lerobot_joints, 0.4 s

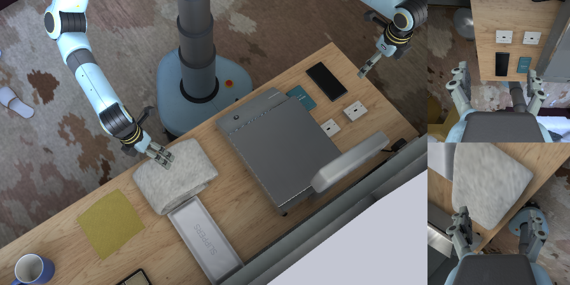R joints 1 36 87 48 -72 55, 433 -434 82, 28 18 -94, -81 -48 -33, 104. L joints 49 0 56 0 -105 0, 615 241 231, 0 0 -100, 0 -100 0, 104. Torso joints 609. Camera 881 -519 1262, -30 21 -93, 57 82 0
{"right_j1.pos": 0.6, "right_j2.pos": 36.4, "right_j3.pos": 86.5, "right_j4.pos": 47.8, "right_j5.pos": -71.7, "right_j6.pos": 54.8, "right_grip.pos": 100, "left_j1.pos": 49.3, "left_j2.pos": 0.0, "left_j3.pos": 55.6, "left_j4.pos": -0.1, "left_j5.pos": -104.6, "left_j6.pos": 0.0, "left_grip.pos": 100, "t1.pos": 609.0}

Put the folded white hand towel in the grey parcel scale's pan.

{"right_j1.pos": 1.2, "right_j2.pos": 33.8, "right_j3.pos": 82.3, "right_j4.pos": 45.8, "right_j5.pos": -68.9, "right_j6.pos": 51.9, "right_grip.pos": 100, "left_j1.pos": 49.3, "left_j2.pos": 0.0, "left_j3.pos": 55.5, "left_j4.pos": 0.0, "left_j5.pos": -104.6, "left_j6.pos": 0.0, "left_grip.pos": 100, "t1.pos": 609.1}
